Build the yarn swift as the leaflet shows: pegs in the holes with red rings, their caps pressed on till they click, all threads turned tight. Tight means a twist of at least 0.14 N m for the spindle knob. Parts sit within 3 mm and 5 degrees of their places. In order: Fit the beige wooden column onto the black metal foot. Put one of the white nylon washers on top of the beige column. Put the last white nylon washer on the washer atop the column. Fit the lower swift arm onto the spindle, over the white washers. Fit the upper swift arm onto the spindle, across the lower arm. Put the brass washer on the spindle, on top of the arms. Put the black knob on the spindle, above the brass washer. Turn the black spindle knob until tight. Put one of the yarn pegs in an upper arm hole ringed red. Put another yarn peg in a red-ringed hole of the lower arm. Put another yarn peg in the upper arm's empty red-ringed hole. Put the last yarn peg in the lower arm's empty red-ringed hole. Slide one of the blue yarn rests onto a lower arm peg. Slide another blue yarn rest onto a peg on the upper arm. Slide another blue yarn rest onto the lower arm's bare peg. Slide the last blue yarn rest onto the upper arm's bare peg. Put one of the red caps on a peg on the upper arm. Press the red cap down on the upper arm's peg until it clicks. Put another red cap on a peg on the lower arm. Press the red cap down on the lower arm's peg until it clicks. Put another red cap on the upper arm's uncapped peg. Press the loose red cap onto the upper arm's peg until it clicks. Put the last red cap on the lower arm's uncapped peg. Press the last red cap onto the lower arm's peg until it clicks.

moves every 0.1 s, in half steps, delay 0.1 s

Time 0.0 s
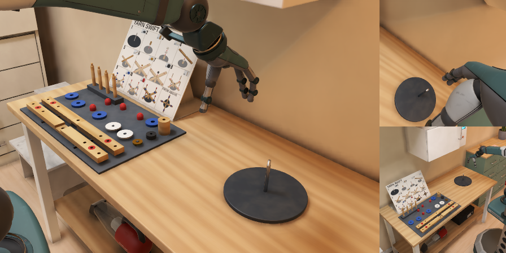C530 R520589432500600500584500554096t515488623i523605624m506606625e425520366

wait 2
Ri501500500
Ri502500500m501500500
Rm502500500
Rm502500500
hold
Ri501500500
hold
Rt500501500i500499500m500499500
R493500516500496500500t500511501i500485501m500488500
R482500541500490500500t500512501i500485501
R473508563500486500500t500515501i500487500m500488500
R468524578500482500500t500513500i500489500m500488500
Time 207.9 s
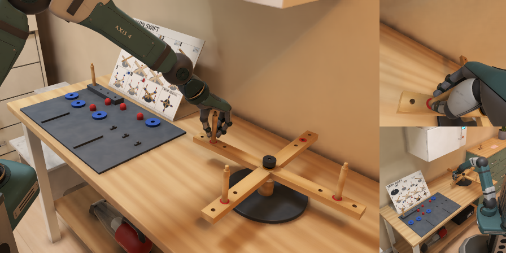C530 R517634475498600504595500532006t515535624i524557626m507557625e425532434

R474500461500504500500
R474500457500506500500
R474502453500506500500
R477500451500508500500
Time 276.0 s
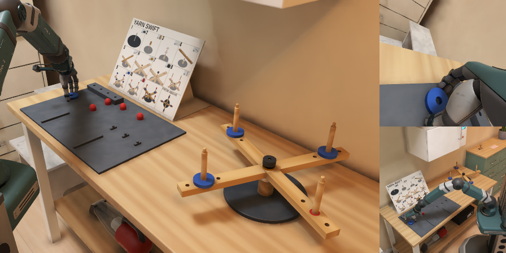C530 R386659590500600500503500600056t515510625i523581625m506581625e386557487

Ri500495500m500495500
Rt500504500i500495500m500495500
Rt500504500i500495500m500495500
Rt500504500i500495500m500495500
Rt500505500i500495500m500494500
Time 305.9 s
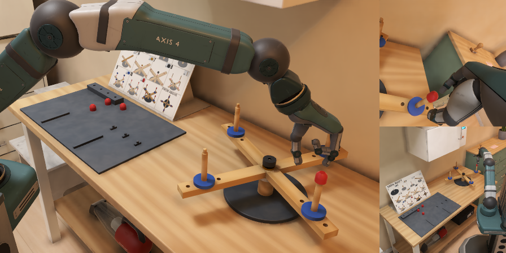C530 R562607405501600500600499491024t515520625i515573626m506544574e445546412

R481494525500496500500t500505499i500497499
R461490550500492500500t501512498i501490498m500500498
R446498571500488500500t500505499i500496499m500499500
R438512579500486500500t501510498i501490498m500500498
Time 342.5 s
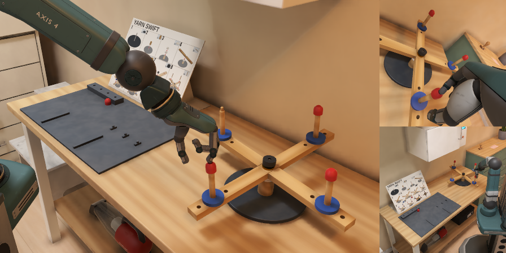C530 R505616419504600500600496499022t515519625i515571625m507543574e399521417

Ri500511502
R498530500
R498522500
R498512500i500511501
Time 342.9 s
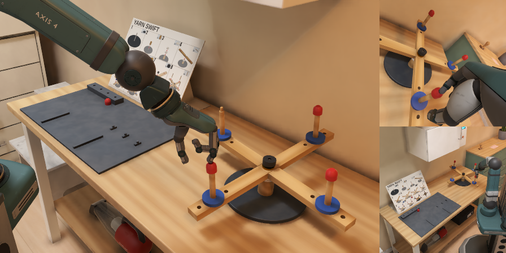C530 R505616419504600500600496499023t515519625i515572625m507543574e398521417

R502502502
R506494504i500506500
R508488506i500501500
R508484506500498504500i500498500
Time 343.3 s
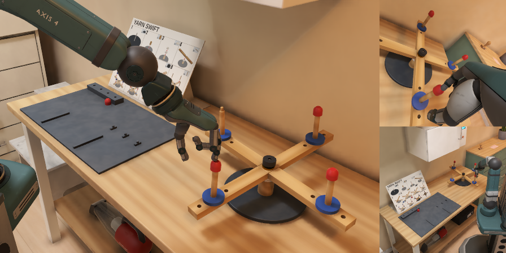C530 R506615420502600500600498499028t515519625i515582626m507543574e398521417

R508478504i500496500
R506476504i500494500
R502476502i500494500
R500480500i500495499
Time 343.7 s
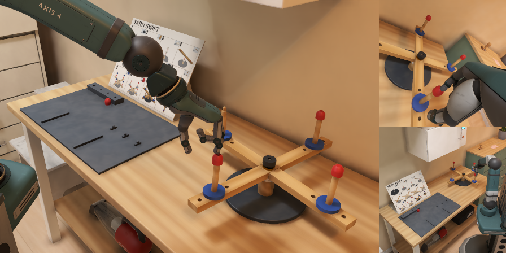C530 R507610420500600500600500500027t515519625i515579626m507543574e398521417

R500488500
hold
hold
hold
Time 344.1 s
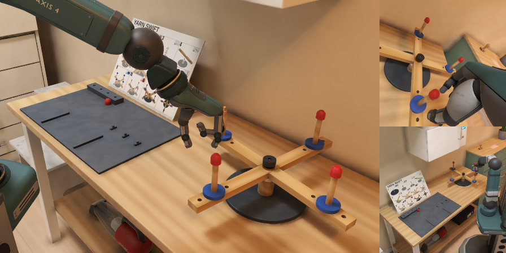C530 R507607421500600500600500500024t515519625i515574625m507543574e397521417

R485496527500494500500t500505500i500495500
R471492556500486500500t501508498i501493499m500500499
R458500576500482500500t500504499i500496500m500501500
R453514589500478500500t501509498i501492498m500500499
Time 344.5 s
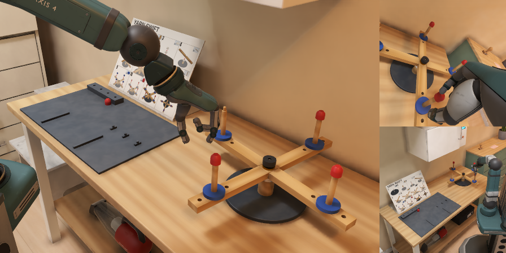C530 R504607426500600500600500504018t515523624i515570625m507543574e394520418

R453522591498474500500t500497501i500502501m500500501
R453524591496472500500t501505499i501494499m500500499
R456520584494470498500t499496501i499503501m500500501
R460518578492466498500
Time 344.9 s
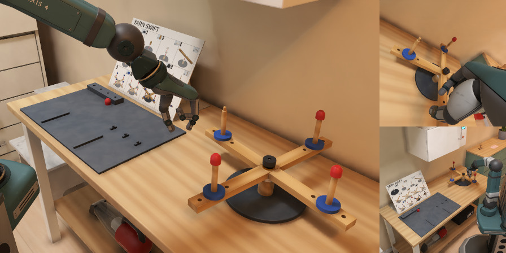C530 R494610444501600498597500523014t515527624i516567625m507543574e389520418

R462518574490466497500
R462520574492466496500
R462518574492464494500i500501500
R462518572492464494500
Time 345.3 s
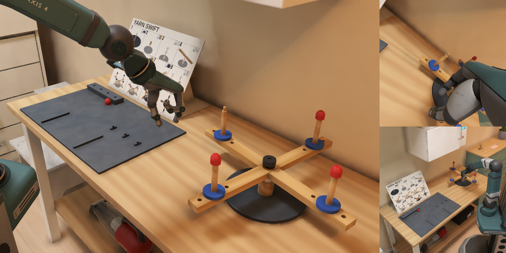C530 R487614458505600492589500546016t515524624i515569625m507543574e387520419

R462518570492466494500
R462516570492466494500
R460518572492466492500
R458518572494466492500
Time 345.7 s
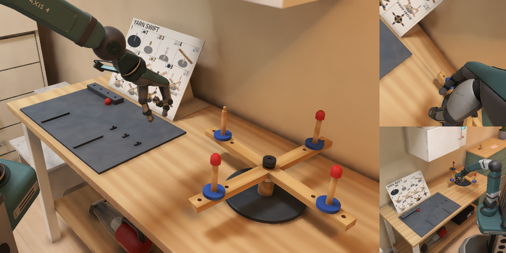C530 R479618472512598487573500568017t515524624i515569625m507543574e388520420

R458518572494466492500
R458518570493466490500
R458520572495466490500
R458520572495466490500
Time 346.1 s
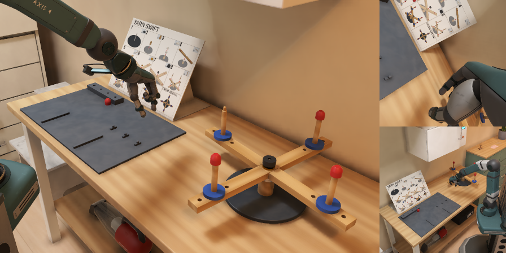C530 R471621486522596486554500584017t515524624i515569625m507543574e390520422

R456518574495466488500
R454520577497464488500
R454520577497466488500
R454522577497466488500
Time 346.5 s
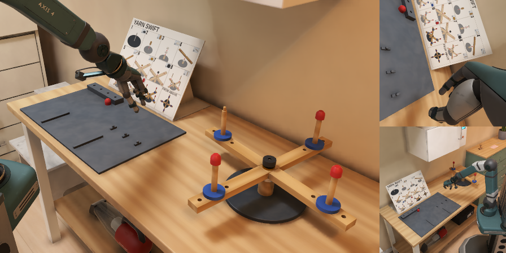C530 R463625502534594489530500595017t515524624i515569625m507543574e393521427

R452522581499466486500
R450522583499466486500
R446522585499466486500
R447524587501466486500
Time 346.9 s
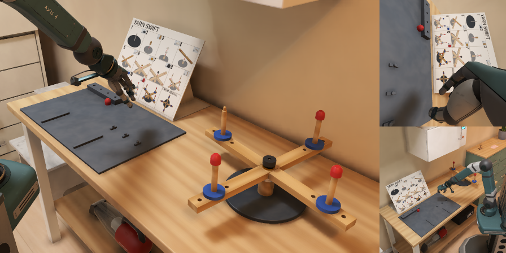C530 R455630518545589497506501600017t515524624i515569625m507543574e396523436

R445526591503468484500
R443526593505468484500
R441526593505470486500
R443526593505472486500
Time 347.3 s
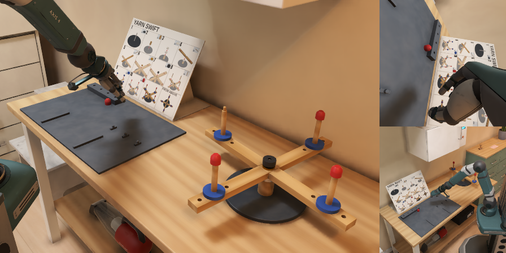C530 R444635537554584510481500598017t515524624i515569625m507543574e398527448

R443526593503474490500
R443526593502480494500
R445526591502484498500
R449528587502486500500
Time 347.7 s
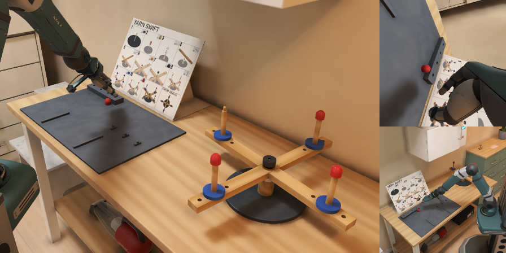C530 R433640557557579522464501593017t515524624i515569625m507543574e398533461

R456530574502488500500
R465530558502492500500
R480520533
R491508511
